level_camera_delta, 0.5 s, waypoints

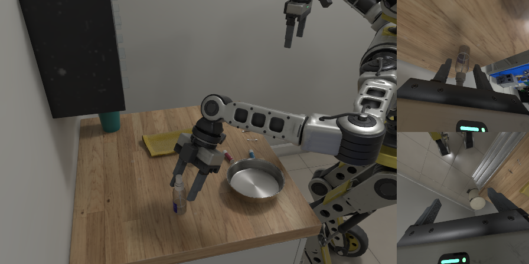R 321 401 1102, 0 100 0, -53 0 -85, 110. L -31 578 580, -37 87 -34, 67 0 -74, 52. Camera 1518, 0 58 81, 100 -1 0

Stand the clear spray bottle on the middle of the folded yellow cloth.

R500500500 L492520492500500500499
